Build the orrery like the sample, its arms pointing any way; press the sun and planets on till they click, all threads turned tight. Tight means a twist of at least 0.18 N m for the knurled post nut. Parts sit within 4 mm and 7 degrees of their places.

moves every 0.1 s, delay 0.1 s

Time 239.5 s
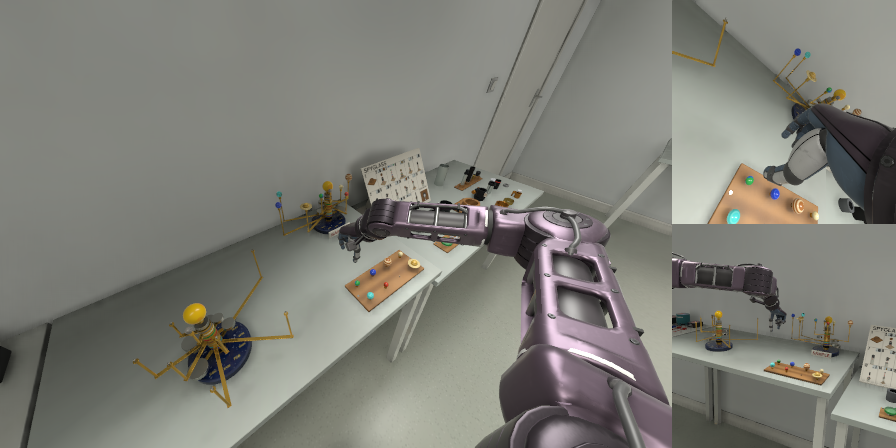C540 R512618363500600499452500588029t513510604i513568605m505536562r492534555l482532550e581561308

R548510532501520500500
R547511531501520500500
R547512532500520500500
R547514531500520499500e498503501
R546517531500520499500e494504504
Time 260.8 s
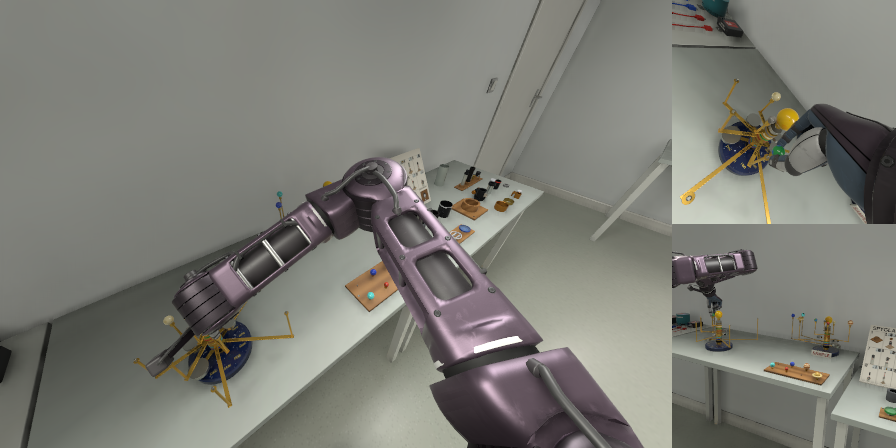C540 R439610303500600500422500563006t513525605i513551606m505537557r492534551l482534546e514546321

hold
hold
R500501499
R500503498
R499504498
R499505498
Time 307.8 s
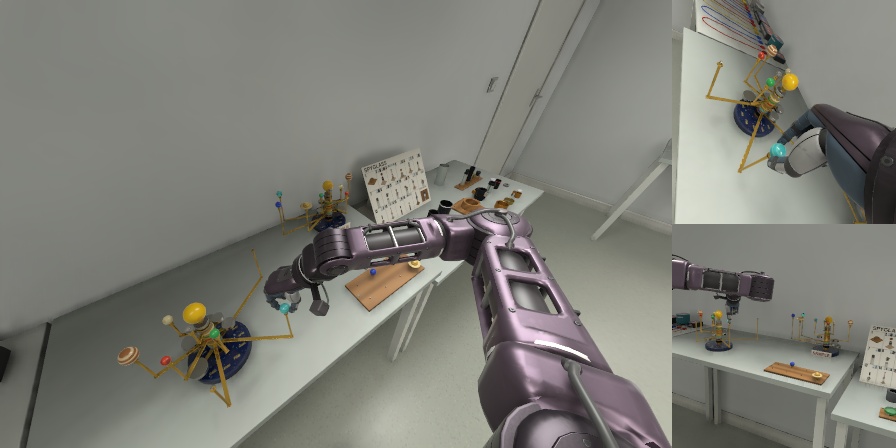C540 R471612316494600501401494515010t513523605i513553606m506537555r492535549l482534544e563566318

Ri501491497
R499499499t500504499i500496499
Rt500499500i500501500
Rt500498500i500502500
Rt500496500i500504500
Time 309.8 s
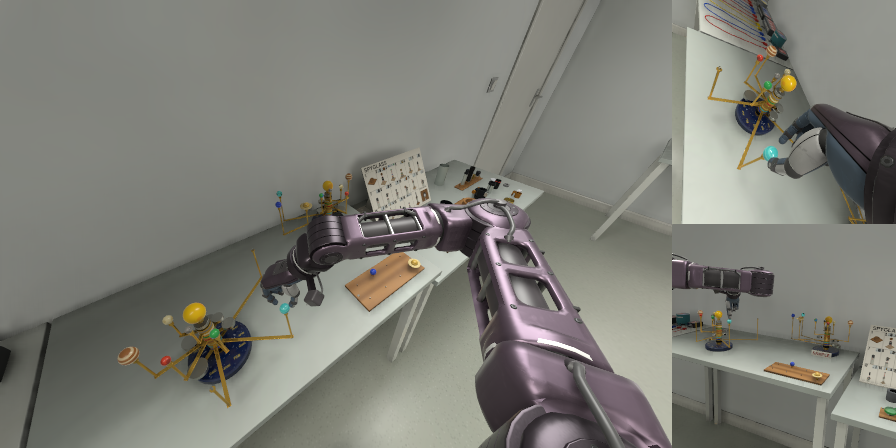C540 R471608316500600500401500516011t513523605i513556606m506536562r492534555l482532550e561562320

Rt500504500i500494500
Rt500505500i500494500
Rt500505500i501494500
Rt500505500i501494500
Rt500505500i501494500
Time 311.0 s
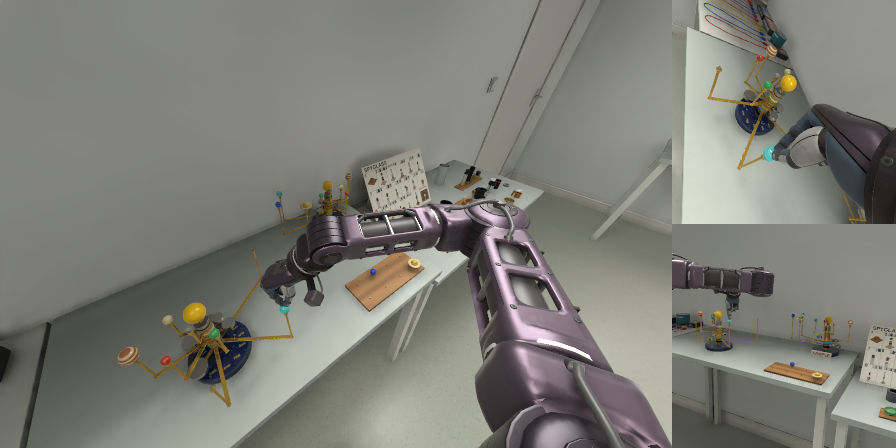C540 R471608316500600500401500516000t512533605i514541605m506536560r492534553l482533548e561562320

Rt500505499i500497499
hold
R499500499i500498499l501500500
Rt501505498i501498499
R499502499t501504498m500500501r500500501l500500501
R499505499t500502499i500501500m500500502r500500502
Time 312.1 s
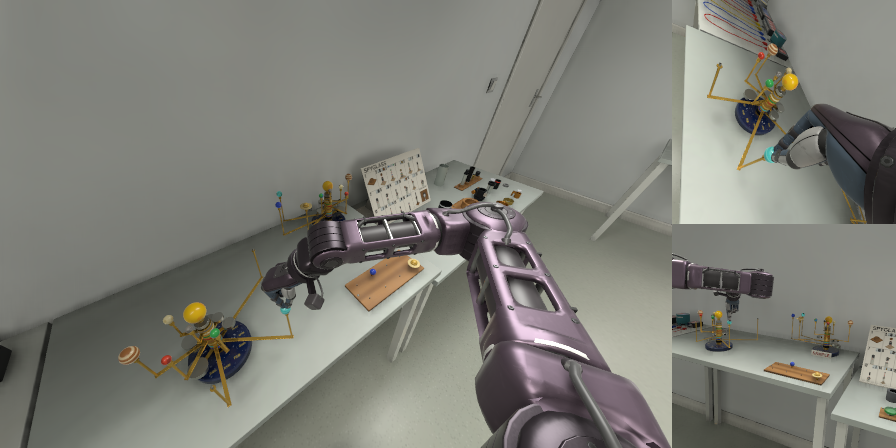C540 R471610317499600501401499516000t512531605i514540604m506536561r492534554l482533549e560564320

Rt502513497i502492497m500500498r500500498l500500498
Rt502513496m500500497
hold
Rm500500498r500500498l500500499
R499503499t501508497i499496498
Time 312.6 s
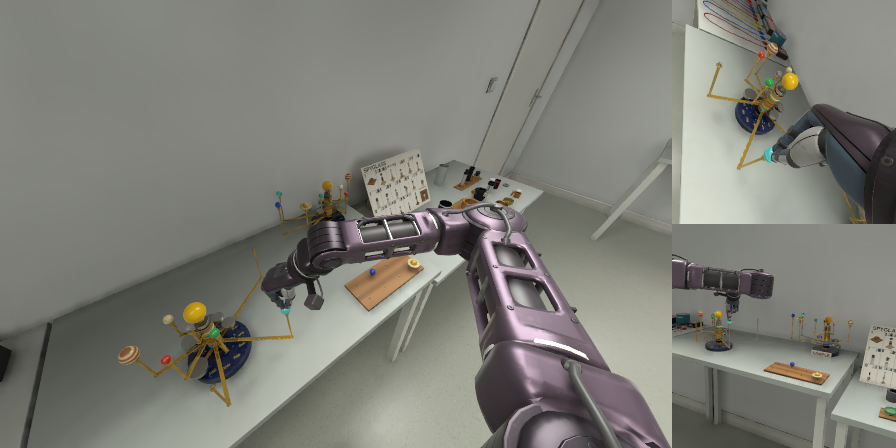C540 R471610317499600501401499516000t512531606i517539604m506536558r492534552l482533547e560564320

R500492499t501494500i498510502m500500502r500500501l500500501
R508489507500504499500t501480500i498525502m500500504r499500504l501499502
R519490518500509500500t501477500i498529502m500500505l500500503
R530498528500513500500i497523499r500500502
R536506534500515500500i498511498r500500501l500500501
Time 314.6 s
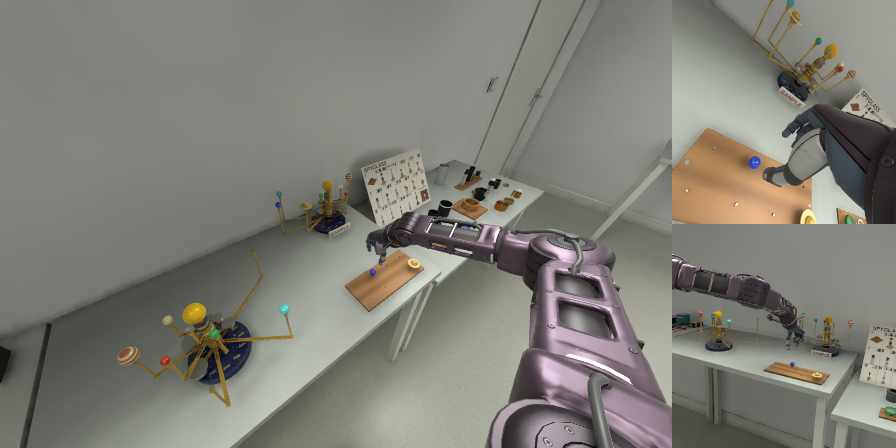C540 R530637373500600500460500592032t512509604i512570605m506536563r492534555l482533550e583570306

R499528499
R499515499
hold
R499501499
hold
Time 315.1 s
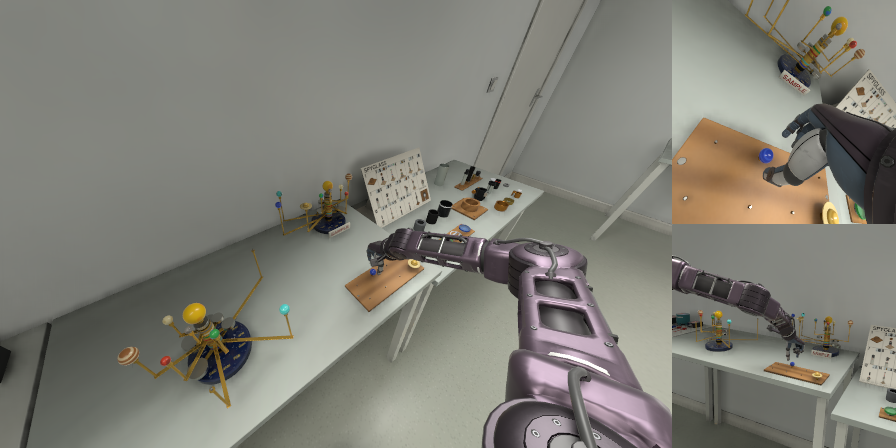C540 R530645373500600500464500593032t512509604i512570605m506536563r492534555l482533550e581574307

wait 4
R499498499
hold
hold
hold
R499506499t500506500i500495500
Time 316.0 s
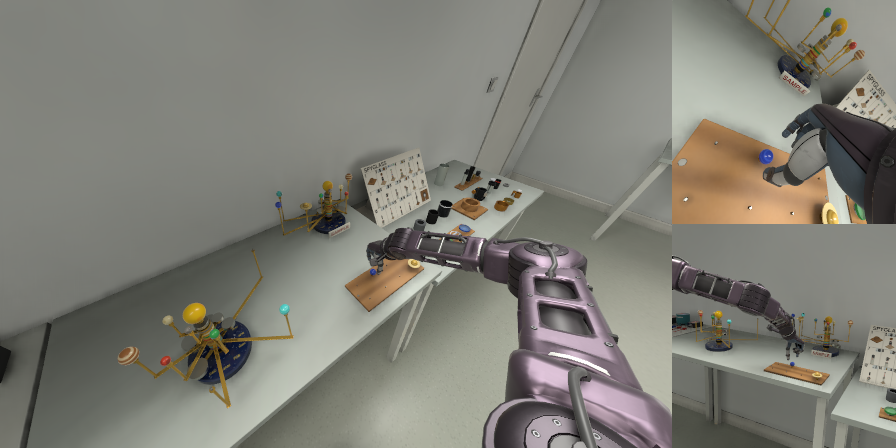C540 R530645373500600500464500593032t512509604i512570605m506536563r492534555l482533550e581574307

R499512499
R499516499t500506500i500495500
R499515499t500504500i500495500
R500512499t500504500i500495500
R499507499i500494500
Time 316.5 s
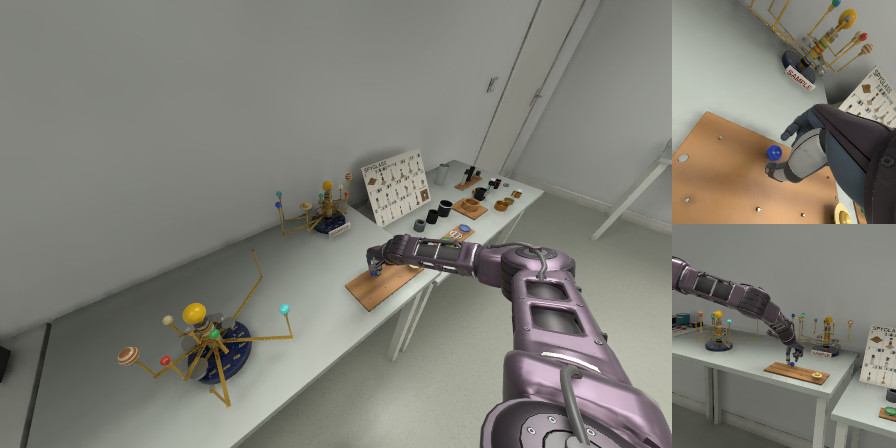C540 R530652373500600500464501593021t513516604i513562605m506536563r492534555l482533550e579577307

R499503499t500504500i500494500
Rt500504500i500494500
Rt500504500i500494500
Rt500504500i500494500
Rt500504500i501494500
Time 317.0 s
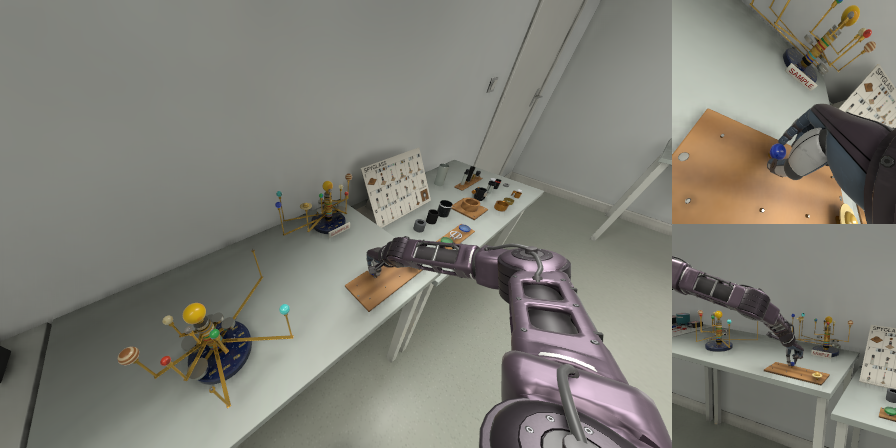C540 R529653373500600500464500593012t513521604i513554606m506536563r492534555l482533550e578578307

Rt500502500i500499500
Rt500504499i501494498m500500499
Rt500506498i501492497m500500497r500500498l501500498
hold
R500495499t501508498m500500497r500500497
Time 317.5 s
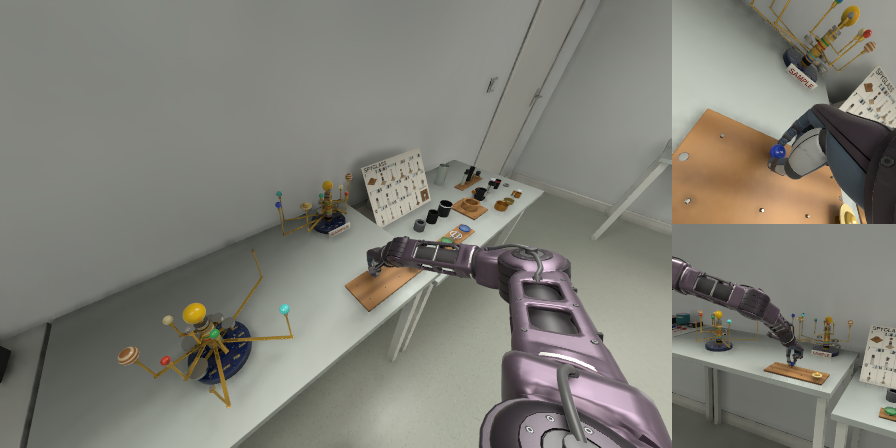C540 R529652373500600500464500593010t513521604i513552605m506536560r492534554l482533549e578578307

R499487499m500500497l500500498
R495475498r500500498l500500498
R486464497500501501500e503485502
R474457497m500500498r500500498l500501498e498483506
R463459496499501500500
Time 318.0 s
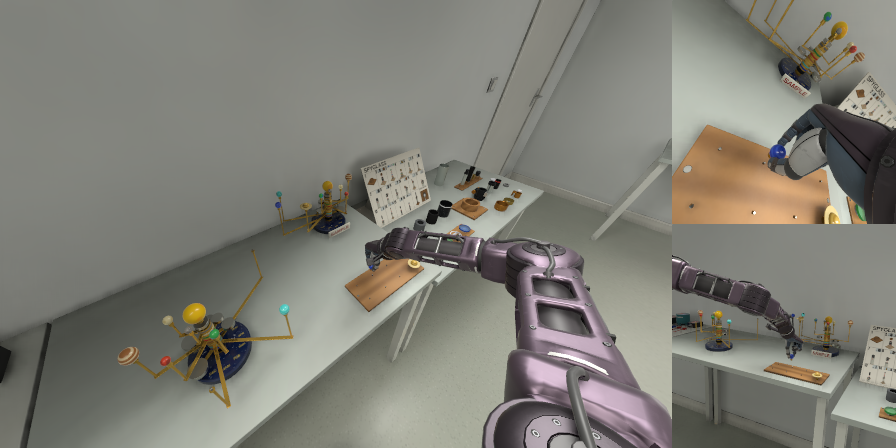C540 R525640373500600500465500594010t513522604i513552605m506537557r492534551l482533546e579573308

R454464495499501499500
R449469494499501499500
R446473493499501499500m500501499r500501499
R445476494499502499500
R445479494e460494519
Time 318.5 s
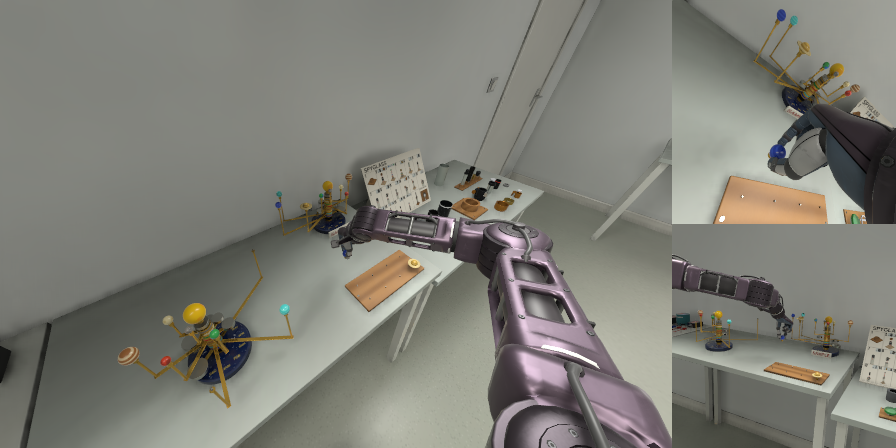C540 R501625370501600498467502594010t513522604i513552605m506537555r492534550l482534545e567570316

R444481494499502500500
R444481493
R443482493499501500500
R443482493499501499500
R443482493499502500500e446486508
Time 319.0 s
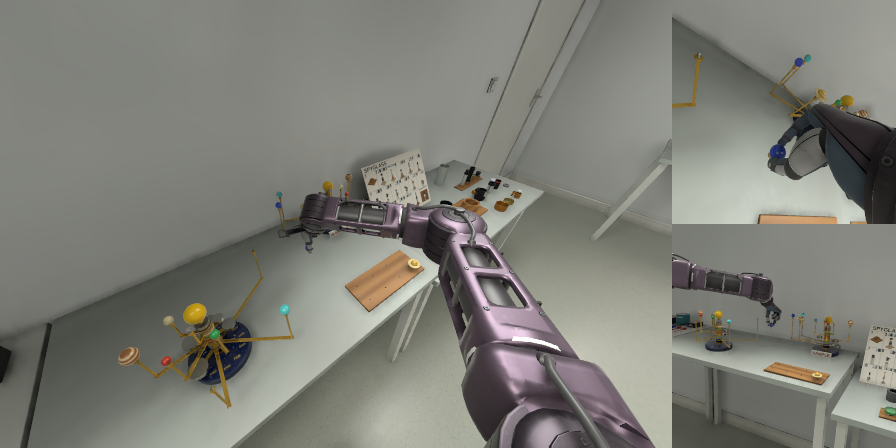C540 R473617368502600496469504595010t513522604i513552605m506538555r492534550l482534545e544568323

R443482493499502500500e447477504
R444482493499502500500e445473500
R445483493e442481496
R447485494499501500500e443490491
R458492495e455496490
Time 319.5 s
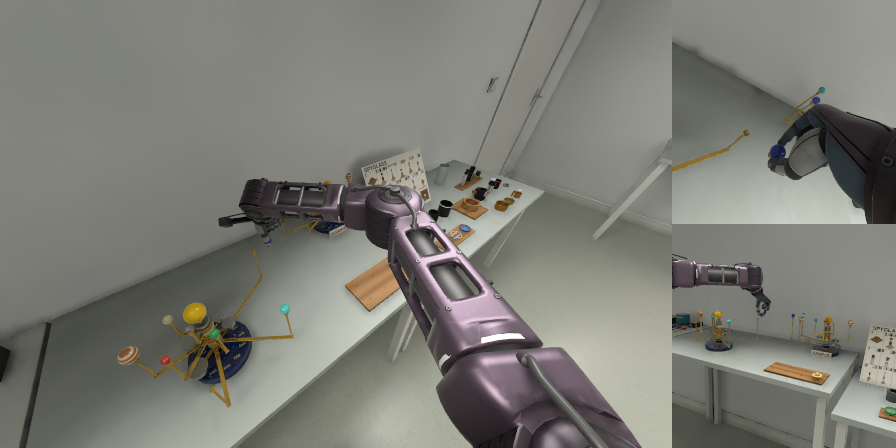C540 R446608365502600493472507596010t513522604i513552605m506538555r492534550l482534545e517558323

R475502496500501500500e473503492
R490507498e488505496
R498505499
hold
hold
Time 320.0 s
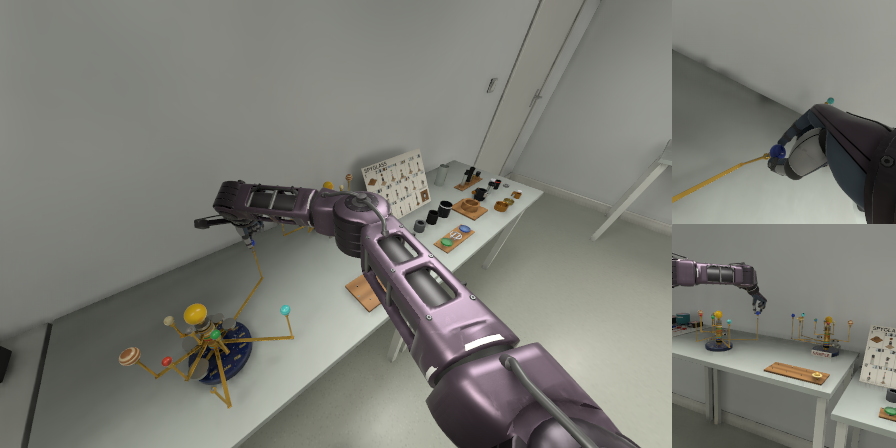C540 R440610364502600493473507596010t513522604i513552605m506538555r492534550l482534545e509560320

hold
R500502499
R500505499
R500506499
R500505499
R500505499
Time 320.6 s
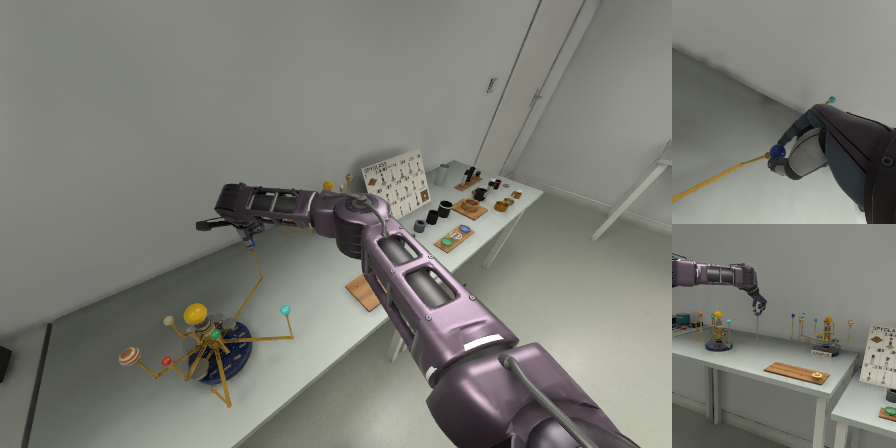C540 R440612364502600493473507596010t513522604i513552605m506538555r492534550l482534545e509561320

R500504499
R499503499
hold
hold
hold
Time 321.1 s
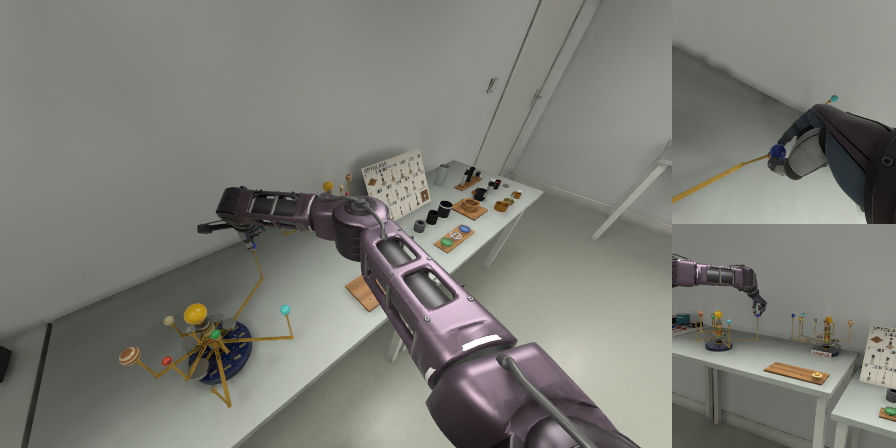C540 R440614364502600493473507596010t513522604i513552605m506538555r492534550l482534545e509562320

Rt500504499i500497499
Rt500501500i500500501
Rt500498500i500502500
Rt500496500i500504500
Rt500496500i500504499
Ri500504500
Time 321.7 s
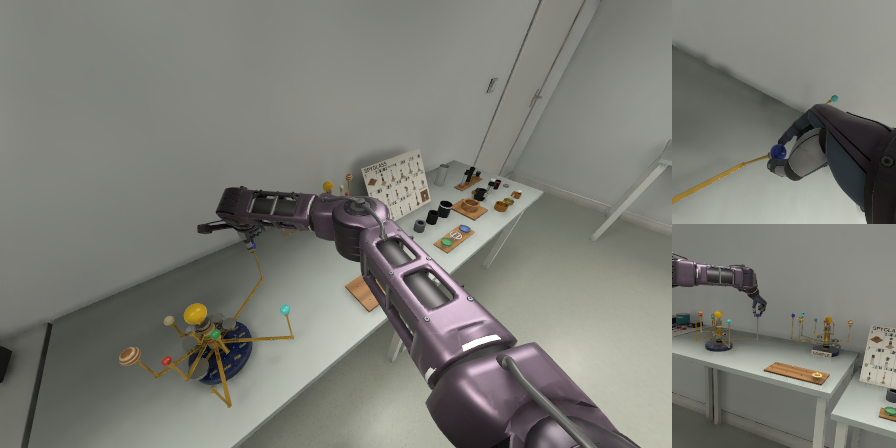C540 R440614364502600493473507596015t513519604i513555605m506538555r492534550l482534545e509562320

R500498498t500501500i500504500m500499503r500500502l500499502
Rt500501500m499500505r500499504l500499503
R500494498502500500500
R500486498506500501500i500501500m500500504r500500504l500500503
R501484498507500502500m500500502r500500502
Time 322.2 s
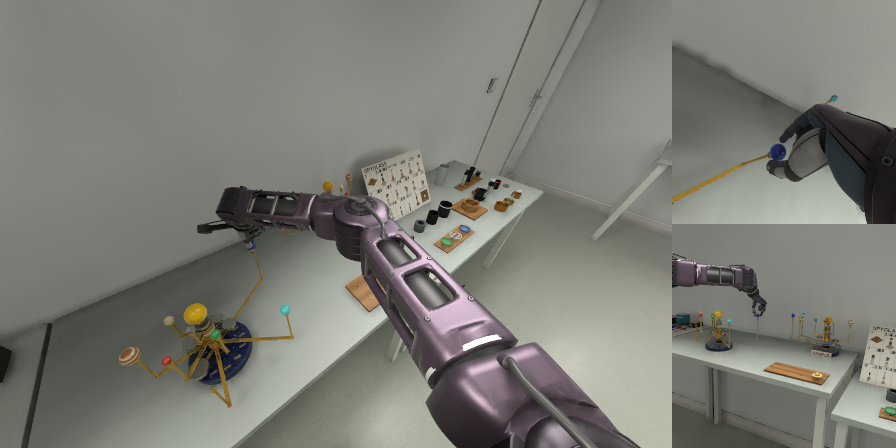C540 R440612364502600495473505596018t513518604i513560605m505537560r492533553l482533548e510561321

R501489498
Rm500500501r500500501
hold
hold
Rt500504500i500495500
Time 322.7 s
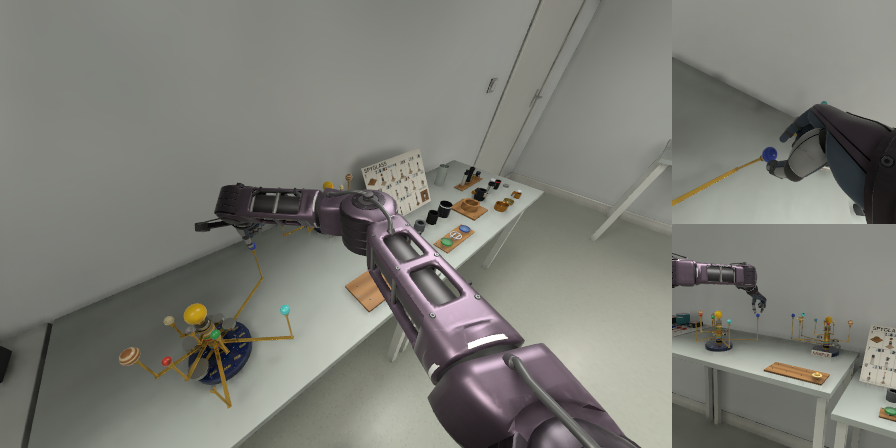C540 R440609364500600500473500596018t513518604i513560605m505537562r492534555l482533550e512559321

R499500499
Rt500504500i500495500
Rt500504500i500495500
Ri500495500
Rt500503500i500495500
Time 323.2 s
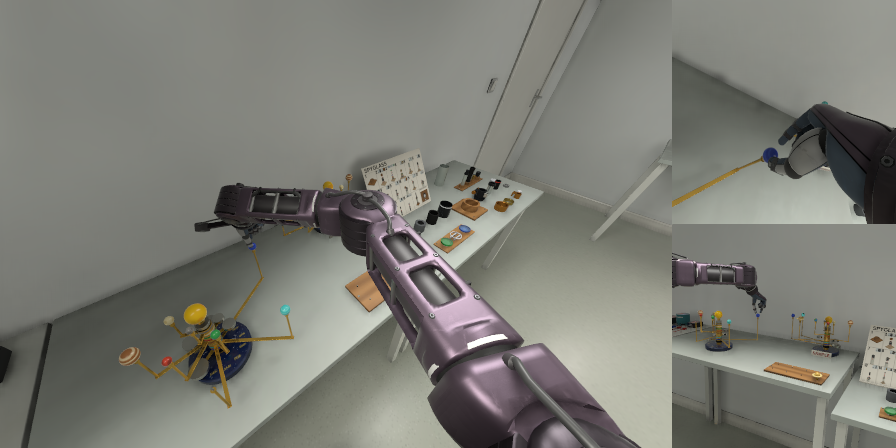C540 R440609364500600500473500596009t513523604i513554605m505537562r492534555l482533550e512559321

Rt500503500i501495500
Rt500504500i501495500
Rt500504500i501495500
Rt499504500i500495500
Rt499504500i500495499
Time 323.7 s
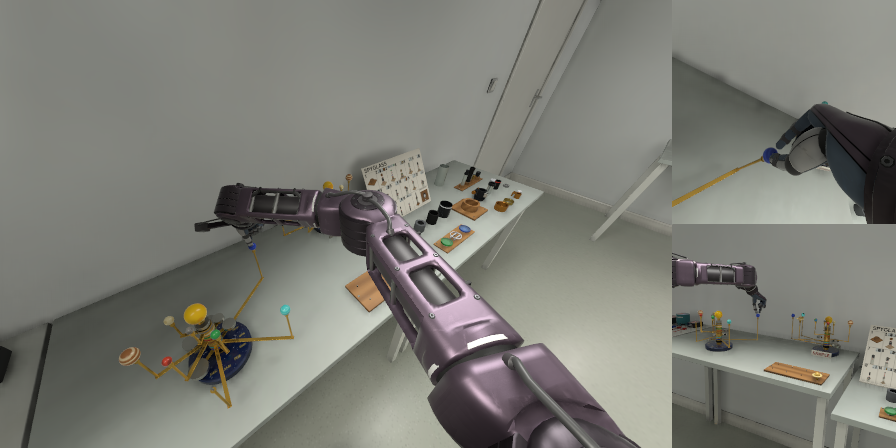C540 R440609364500600500473500596001t513528604i514546606m505537562r492534555l482533550e512559321

Rt499504500i500496499
Rt500504500
Rt500505500
Rt500505500
R500500498t501504499i501496499
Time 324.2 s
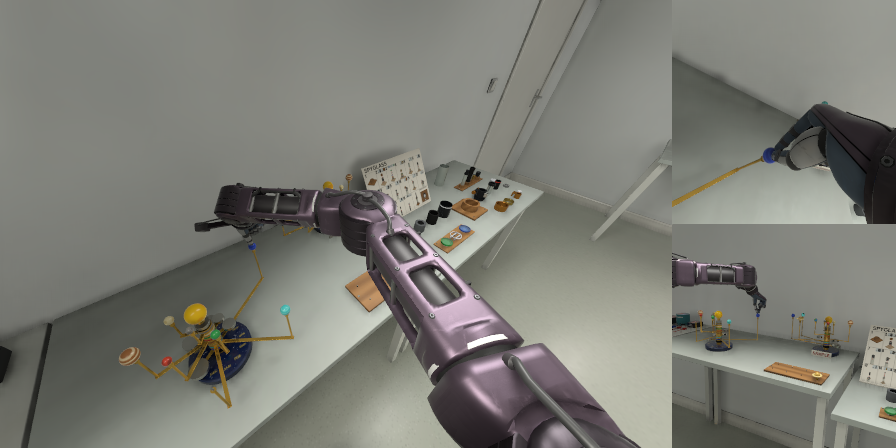C540 R440609364500600500473500596000t512533605i514543605m505537562r492534555l482533550e512559321

Rt501505498i501494498m500500498r500500498l501500499
Rt501505498m500500497l501500498
R499500499r500500497
Rm500500497l500500498
Rr500501498
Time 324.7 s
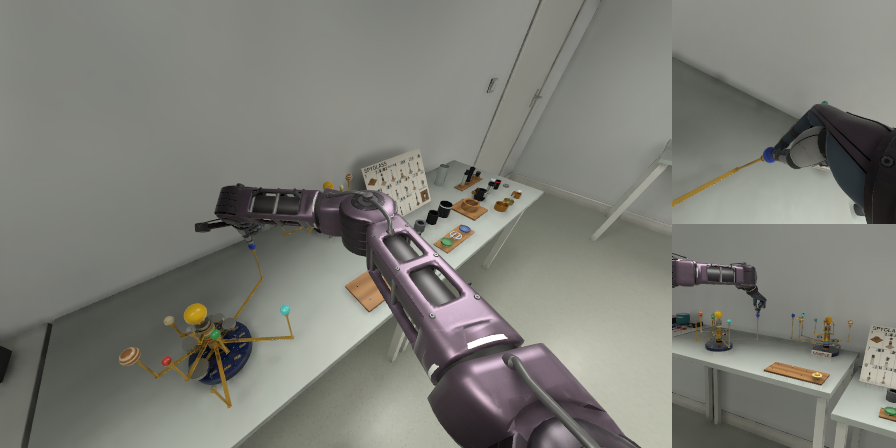C540 R440609364500600500473500596000t512534605i514542605m505537558r492534552l482533547e512560321

R500501499l500501499
R500503499
R500506499t501505498r500500499
R500509498t501507498i501493498
R500513499t501509497i501492497
R500514499m500500499l500500499
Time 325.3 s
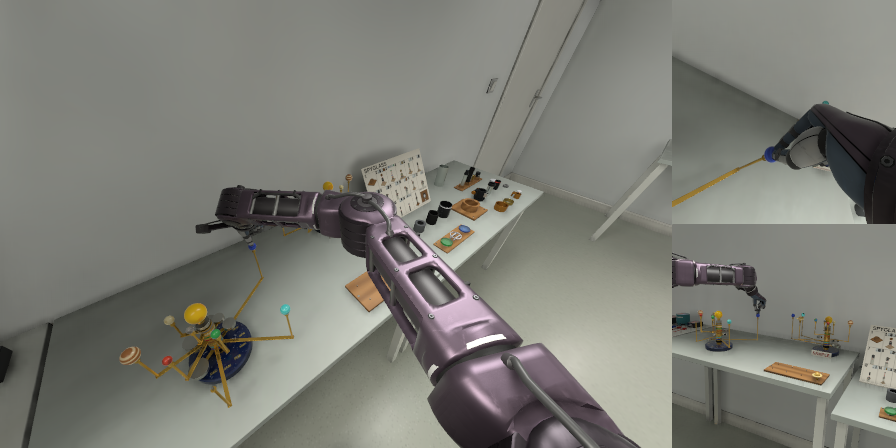C540 R440611365500600500473499596000t512534604i514543605m505537558r492534551l482534546e511561322

hold
R499512499
hold
hold
hold
R499499499t502507498
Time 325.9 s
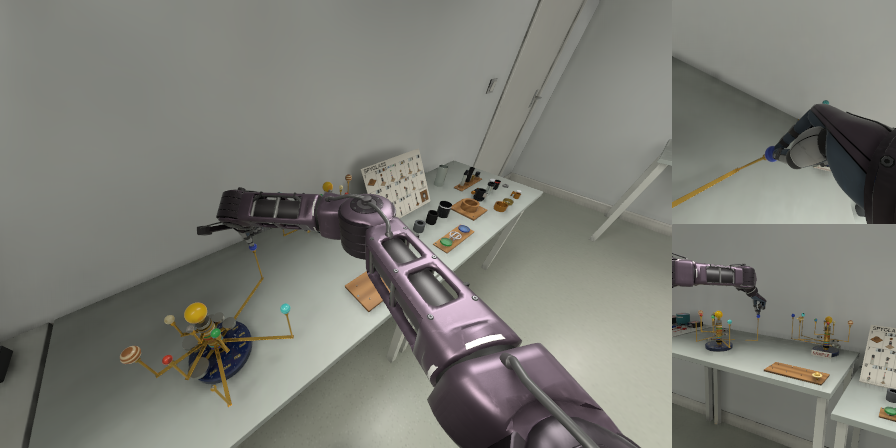C540 R440611365499600501473499596000t512534604i514543605m505537557r492534551l482534546e511561322

R502489500t501501499i500497499m500500501l500500501
R517488506502503500500t501490500i499510500m500500504r500500502l500500502
R533490512505506501500t501483500i499519500m500500505l500500503e531491508
R548498516508509502500t501484500i499519500m500500504e542494509
R554504518509510502500t500489500r500500502
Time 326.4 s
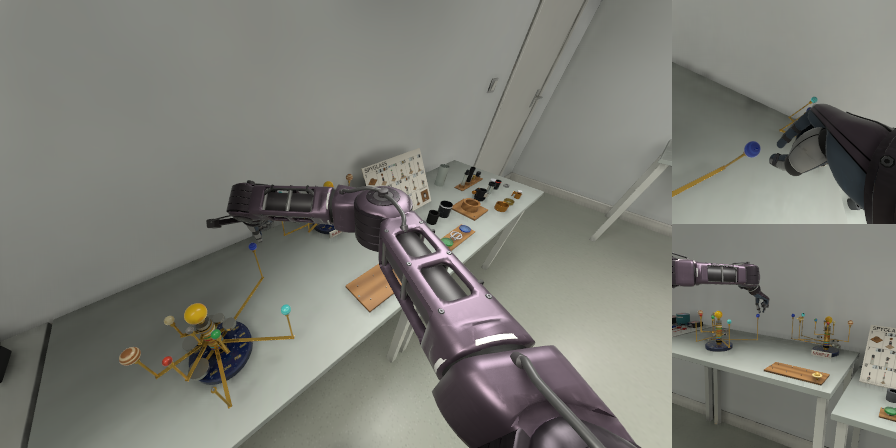C540 R451607369499600506480494598014t513521604i513558605m505537561r492534553l482534548e522558324

R555509520509511501500m500500501l500500501
R555510520509511501500
R555510519509511500500r500500502l500499501
R555509517509511500500e538506497
R556510515509511500500e538504495
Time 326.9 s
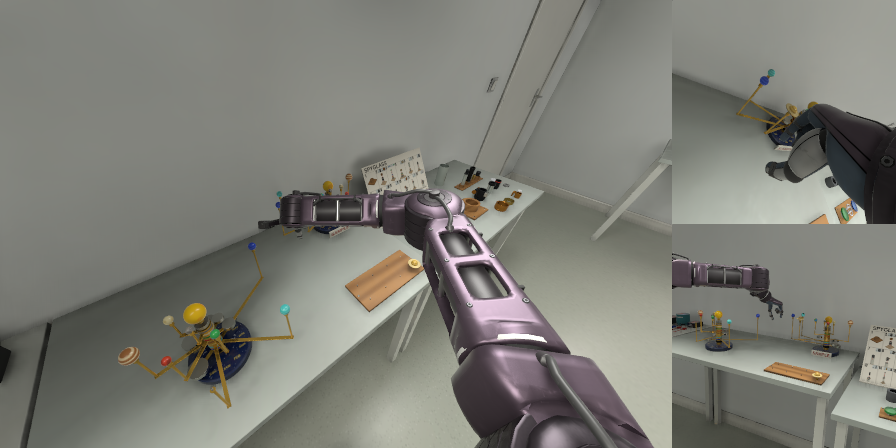C540 R478612379500598522498478598022t513515604i513562605m505537562r492534555l482533550e543561324

R556510512509510500500
R557511509509511499500
R557510507509511498500
R557511504509511498500e532508489
R557510501509511498500e533505487
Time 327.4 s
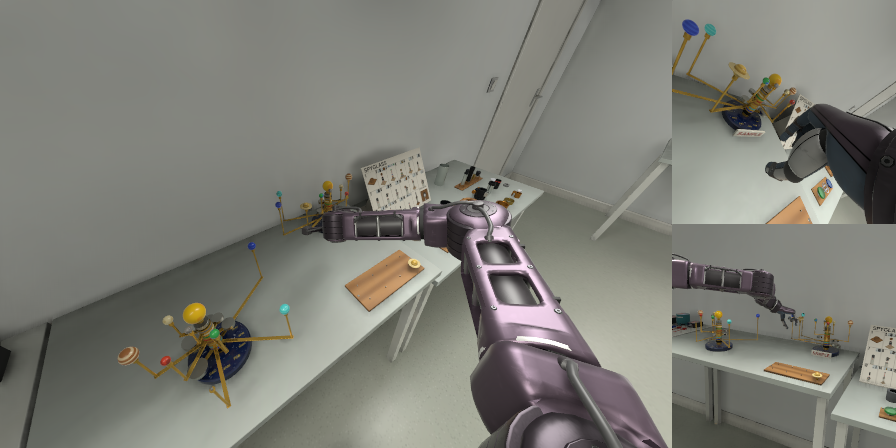C540 R507617385506593536515464592022t513515604i513563605m505537562r492534556l482533550e560565320

R558511497509511498500e533507485
R557510494509511498500e532506484
R558511491509511497500e530507483
R557511490509510497500e529506482
R557515489508510496500e526507482
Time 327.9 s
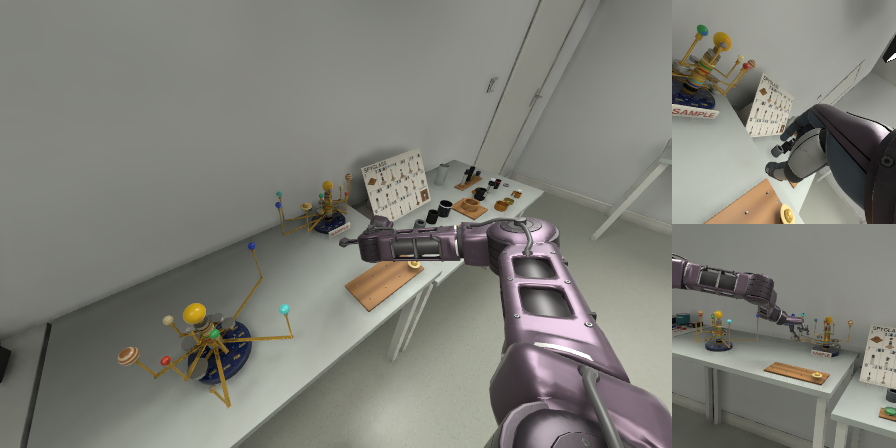C540 R536622383517586547529450581022t513515604i513563605m505537562r492534556l482533550e575568312

R555518490508510496500e521508484
R552524490508510496500e515509487
R547530491507510497500
R538537493505508497500
R527541495504505498500
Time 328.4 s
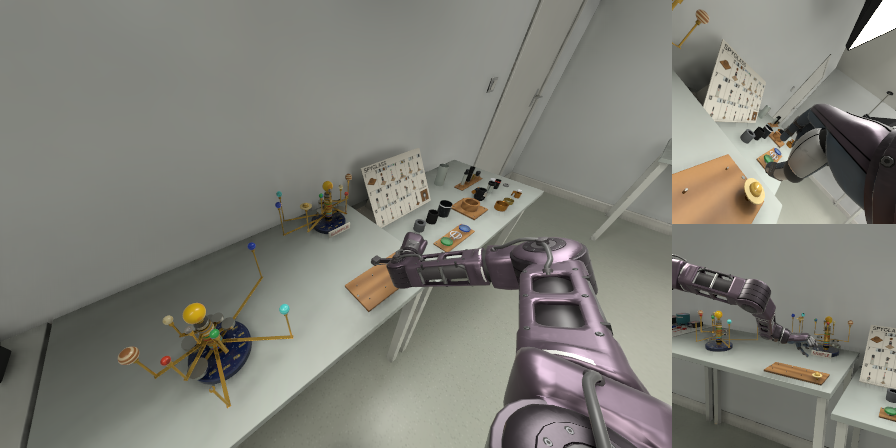C540 R561635379529579554538439569022t513515604i513563605m505537562r492534556l482533550e581573306

R514535496
R504525498501501499500
R499512499
hold
hold
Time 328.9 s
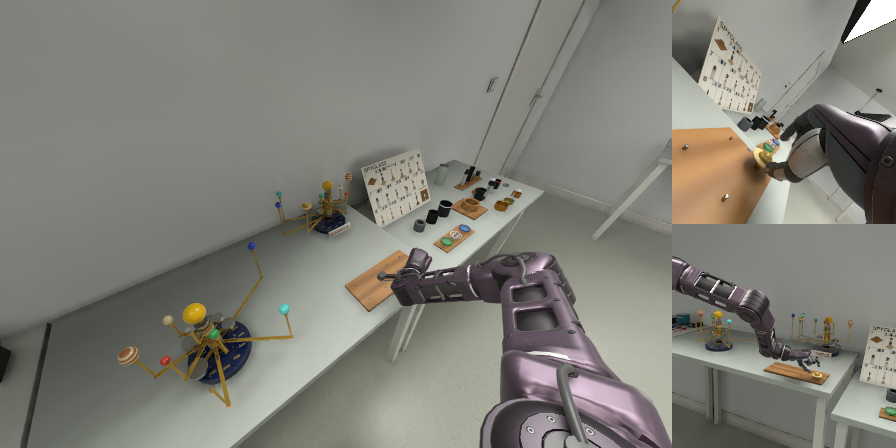C540 R565646378532577555539437567022t513515604i513563605m505537562r492534556l482533550e578580307

hold
R500504500
R500508501
R499511501
R500510501
R502508503
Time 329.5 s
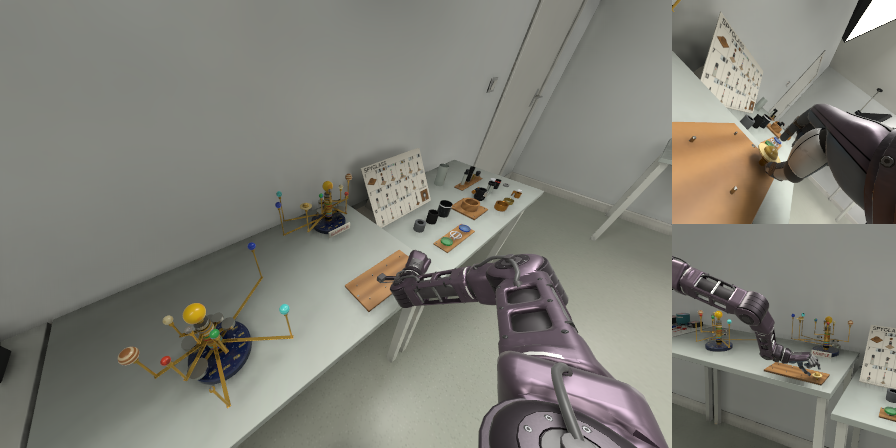C540 R565650379532578555539437567022t513515604i513563605m505537562r492534556l482533550e576582307

R503506506
R503504507
R503502506
hold
hold
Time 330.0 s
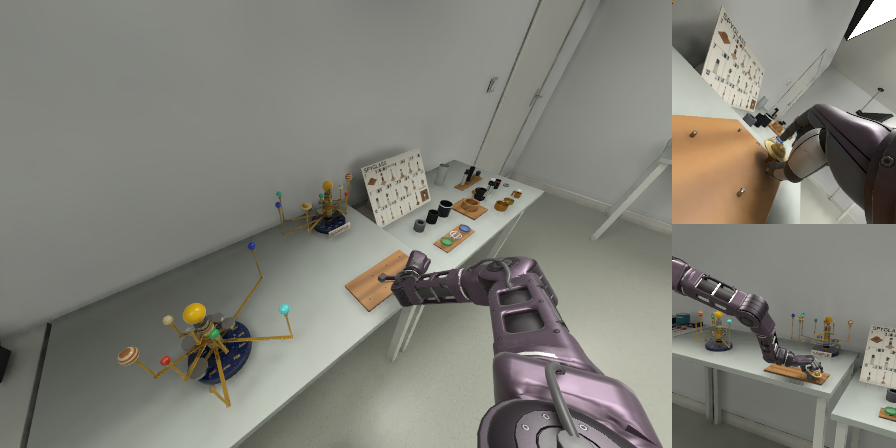C540 R566652382532578555539437567021t513516604i513563605m505537562r492534556l482533550e575584308

hold
R499500500t500505500i500495500
R499501500
Rt500505500i500495500
R500500499t500504500i500495500
Rt500504500i500495500
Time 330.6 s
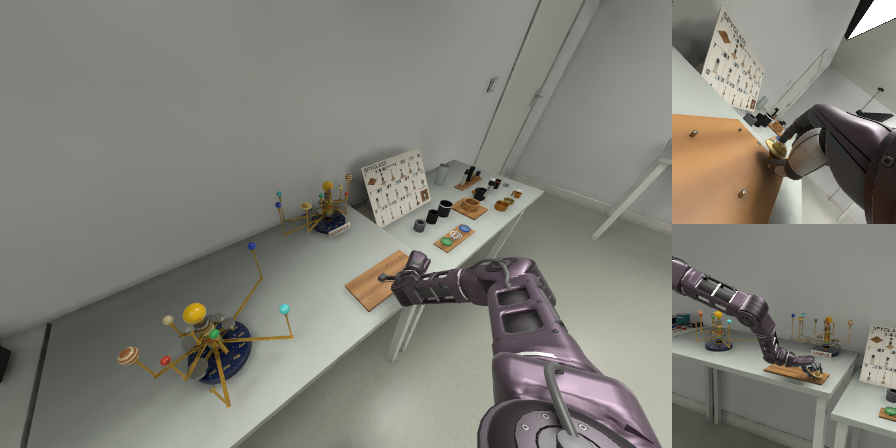C540 R566653382532578555539437567013t513521604i513557605m506537562r492534556l482533550e574584308

Rt500504500i500495500
Rt500502499i500496499
Rt500508498i501490497m500500498r500500498l501500499
Rt501514496i503485495m500500497l501500498
R499495499t501516495i503484494r500500497
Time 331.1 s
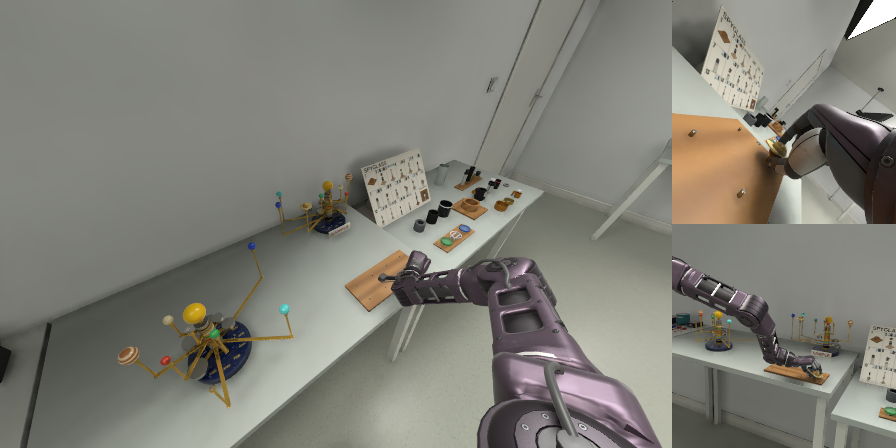C540 R567653382532578555539437567011t513522604i513554605m506537561r492534554l482533549e574584308

R499488499500499500500t501517495m500500497l501500498e505490501
R500475499500496500500r500500498l500500498
R500462498500490500500m500500497r499500498
R499453497500485500500t502517495r499500498l500500498
R498450496501482500500
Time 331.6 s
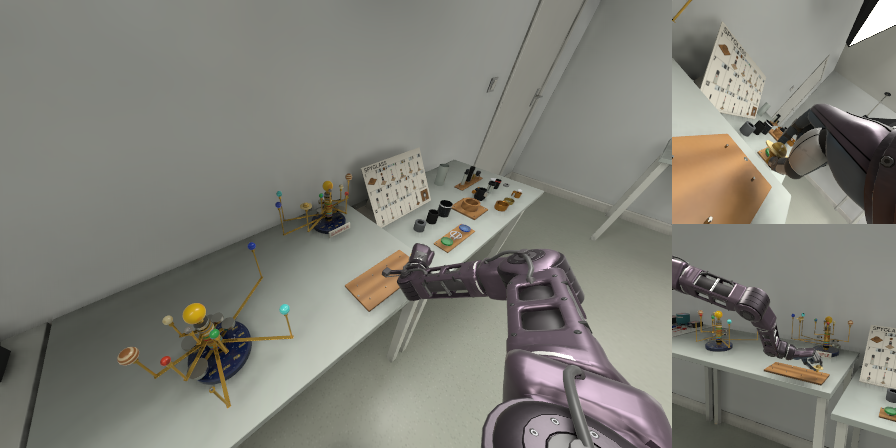C540 R566639382525578557531437571010t513523604i514554605m506537557r492534551l482533546e584575304

R492453494501480500500m500500498r500500498l500501498
R485459491501480500500
R477467487501480500500
R470474483501480500500m500500498r500501498l500501499
R463480480501480500500
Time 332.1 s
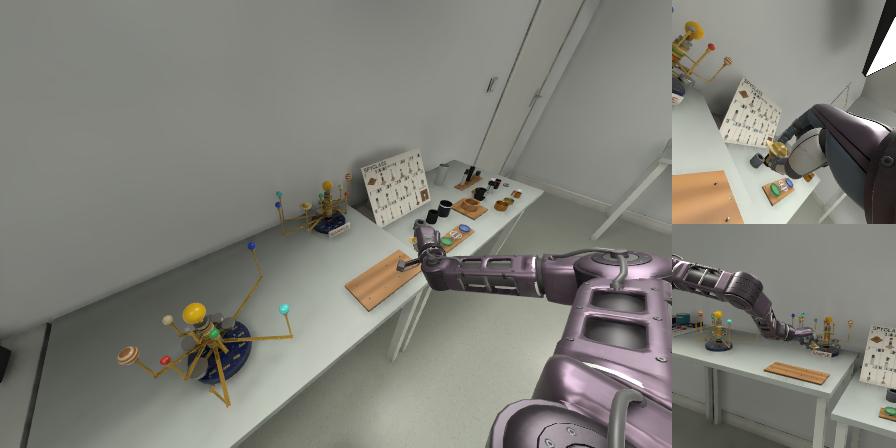C540 R557621377505577564506436577010t513523604i514554605m506537554r492534549l482534544e596565293

R458484478501481500500
R455487476500480501500
R454489475500480501500e502496498
R453490475500480500500e500496501
R452490475501480500500
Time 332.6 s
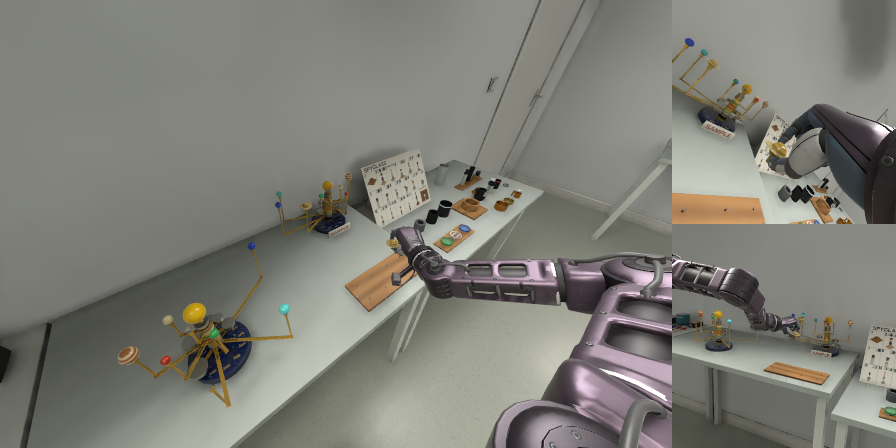C540 R535614366484576562481436574010t513523604i514554605m506537553r492535548l482535543e598563291

R453490474501480501500
R454490473500480501500
R454489472500480501500
R455489472500480500500t503517495i501485495m500501499r500501499l500500499
R456489471500480500500
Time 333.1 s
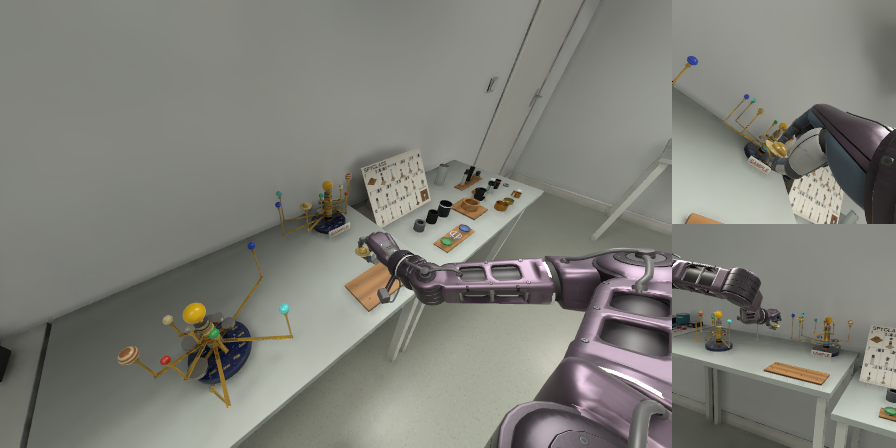C540 R512609352463576554458435563010t513523604i513554605m506537553r492535548l482535543e596564293

R458489470501481501500
R458489468501481501500e491498512
R459490466500480501500e489498513
R460489466500480500500e488497514
R462490464500480500500e486499514
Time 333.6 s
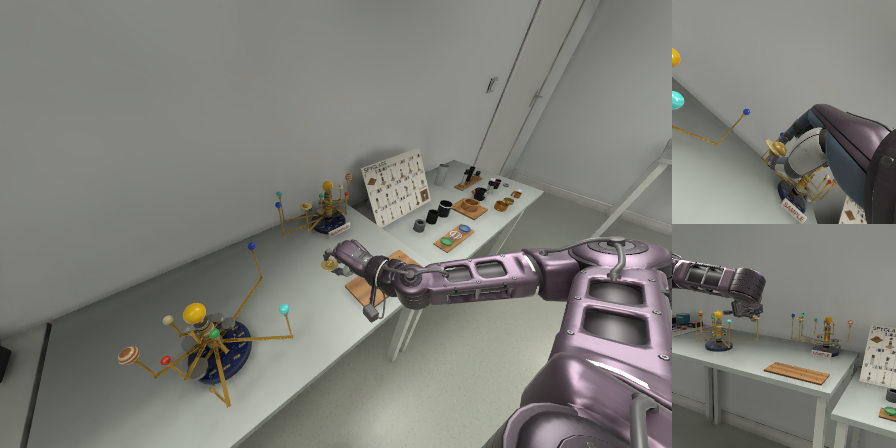C540 R492604336447575539440434546010t514523604i513554605m506538552r492536547l481535543e591563299

R464489464500481501500e485497515
R466490465500482501500e484499515
R472492471500485501500e486499513
R479494478500489500500
R488496487500493500500
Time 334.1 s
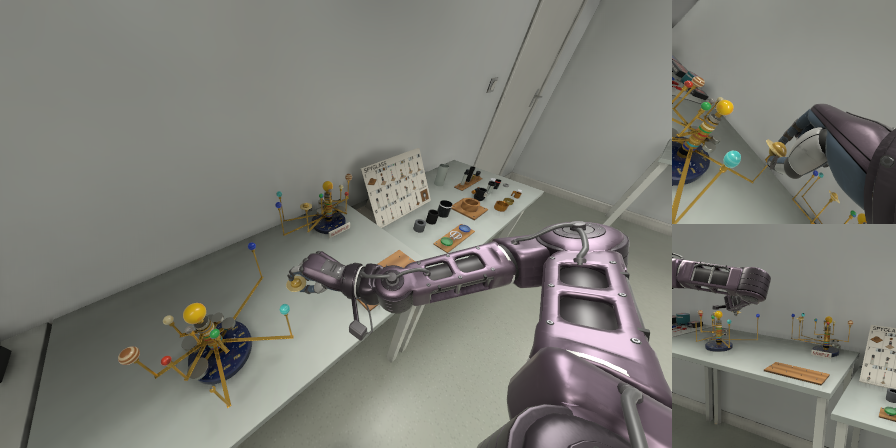C540 R477600321438575524431433528010t514523604i513554605m506538552r492536547l481535543e584562306

R495499494
hold
R499500499
hold
hold
Rt500517495r500501500e504509496
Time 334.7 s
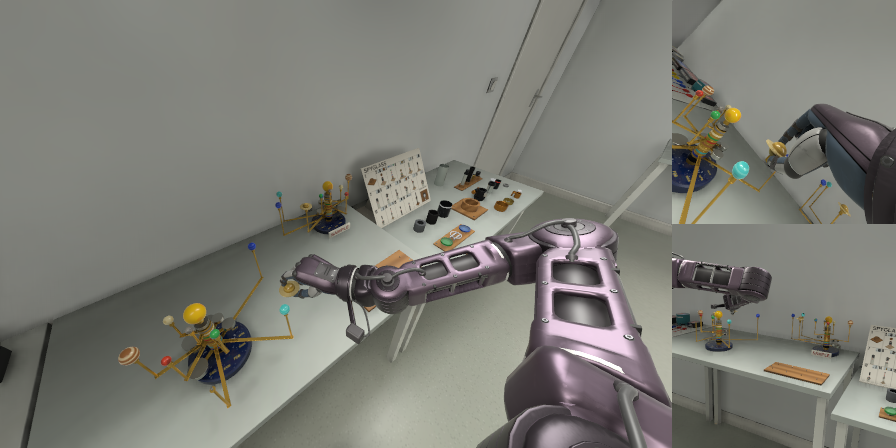C540 R476600319437575522430433526010t514523604i513554605m506538552r492536547l481535543e583562307

Re506517493
Re507522491
Re506521491
Re505523490
Re504522490
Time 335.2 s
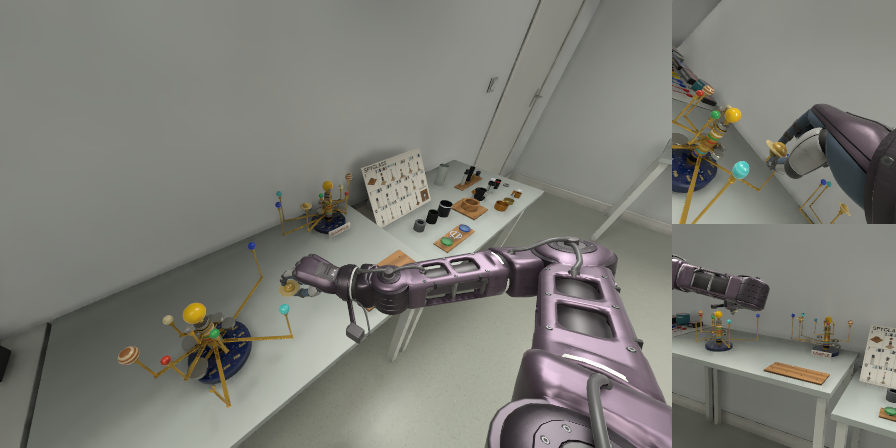C540 R476600319437575522430434526010t513523604i513554605m506538552r492536547l481535543e586572303

Re503522490
Re502521491
Re501522490
Re500522490
Re499523489
